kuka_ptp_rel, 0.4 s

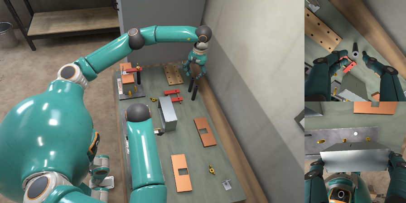R joints 134 63 -74 126 -62 88 -2, 350 -77 154, 0 2 -100, 9 -100 -2, 126, tips 0 -80 142, 12 80 143, -12 80 142. L joints 122 60 -81 51 -79 99 -25, 649 308 140, 0 -1 -100, 71 -70 0, 35, tips 0 26 145, 12 -25 147, -12 -25 146. Torso joints 387. Base. Camera 350 -397 854, 8 61 -79, 99 -11 1

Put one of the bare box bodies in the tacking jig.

R: PTP_REL {A1 0.17, A2 0.37, A3 -0.12, A4 0.96, A5 -0.44, A6 -0.15, A7 1.17}
L: GRIP(34.8)
